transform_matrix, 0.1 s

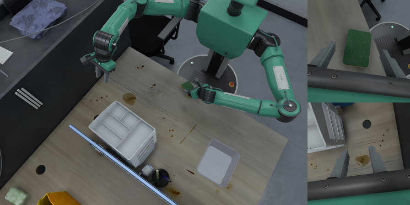R 797 -321 407, 37 -3 -93, -7 -100 0, 40. L 435 9 85, -32 -60 -73, -89 47 1, 90. Camera 1065 191 1311, -31 -24 -92, -57 82 -2
right matrix: 0.925 -0.070 0.373 0.797 -0.064 -0.998 -0.029 -0.321 0.374 0.003 -0.927 0.407; gripper: 0.040
left matrix: -0.336 -0.885 -0.322 0.435 -0.649 0.465 -0.602 0.009 0.683 0.007 -0.731 0.085; gripper: 0.090

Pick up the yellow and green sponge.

right matrix: 0.925 -0.070 0.373 0.797 -0.064 -0.998 -0.029 -0.321 0.374 0.003 -0.927 0.406
left matrix: -0.336 -0.885 -0.323 0.429 -0.649 0.466 -0.602 0.002 0.683 0.007 -0.731 0.055
